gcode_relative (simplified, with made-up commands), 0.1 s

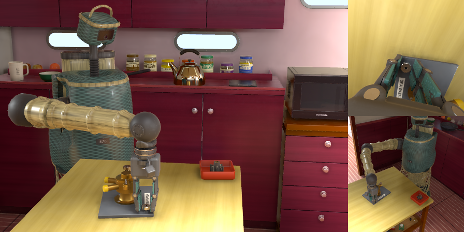R 930 -4 39, 0 0 -100, -39 -92 0, 31. Base. Camera 2112 -328 610, -92 32 -24, 33 94 0

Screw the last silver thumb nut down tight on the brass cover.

G4 P0
